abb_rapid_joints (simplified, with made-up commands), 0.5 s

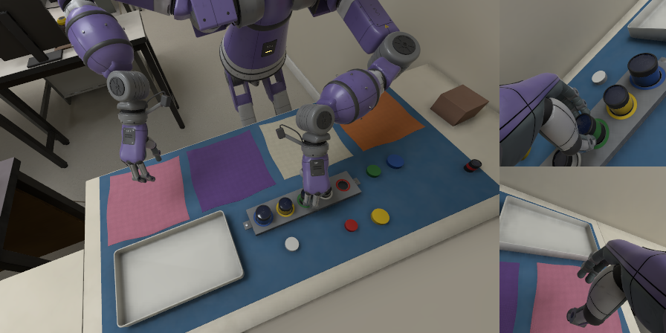R joints 59 124 -63 131 -133 34 -97, 328 -486 138, 0 1 -100, 84 -54 0, 50, tips 15 14 125, 24 79 126, 6 79 126, -10 40 66. L joints 99 9 -88 87 38 -71 66, 545 -109 58, 0 1 -100, -95 31 0, 28, tips 15 -24 124, 24 -68 125, 7 -67 126, -10 -43 56. Torso joints 412. Base. Camera 773 -317 674, -52 13 -84, 37 93 -9
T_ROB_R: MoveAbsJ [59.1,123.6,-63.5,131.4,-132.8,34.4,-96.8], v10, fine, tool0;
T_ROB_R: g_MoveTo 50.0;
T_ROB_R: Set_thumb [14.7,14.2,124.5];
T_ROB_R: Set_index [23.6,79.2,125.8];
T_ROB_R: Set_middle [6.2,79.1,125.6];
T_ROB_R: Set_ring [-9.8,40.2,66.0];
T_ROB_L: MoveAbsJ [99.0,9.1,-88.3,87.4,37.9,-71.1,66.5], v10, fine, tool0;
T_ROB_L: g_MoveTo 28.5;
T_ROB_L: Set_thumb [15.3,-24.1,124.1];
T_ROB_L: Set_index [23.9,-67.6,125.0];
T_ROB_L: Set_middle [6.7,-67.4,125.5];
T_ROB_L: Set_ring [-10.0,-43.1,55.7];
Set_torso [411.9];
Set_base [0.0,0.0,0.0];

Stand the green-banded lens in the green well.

T_ROB_R: g_MoveTo 50.3;
T_ROB_R: Set_thumb [14.8,14.2,124.5];
T_ROB_R: Set_index [23.5,79.2,125.8];
T_ROB_R: Set_ring [-9.9,40.6,65.7];
T_ROB_L: MoveAbsJ [98.0,8.9,-88.7,86.7,36.9,-70.2,66.6], v20, fine, tool0;
T_ROB_L: g_MoveTo 13.3;
T_ROB_L: Set_thumb [16.4,-40.9,120.1];
T_ROB_L: Set_index [22.6,-59.1,122.9];
T_ROB_L: Set_middle [6.5,-59.1,122.9];
T_ROB_L: Set_ring [-10.0,-43.2,55.7];
Set_base [-0.2,0.2,0.0];
